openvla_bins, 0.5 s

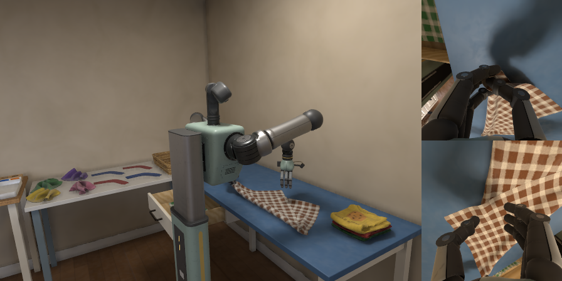R 447 252 1623, 3 98 19, -35 19 -92, 45, tips 0 -32 145, 23 31 147, 0 31 147, -23 31 147. L 143 270 1808, 2 100 3, 86 -3 51, 0, tips 0 -2 140, 23 6 141, 0 -13 149, -23 4 142. Base. Camera 1559, -5 -98 -21

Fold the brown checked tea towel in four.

124 133 196 123 88 122 91 128 128 128 128 128 128 128 128 128 128 128 128 128 128 128 128 128 128 0 128 128 128 128 128 128 128 128 128 128 128 128 128 128 128
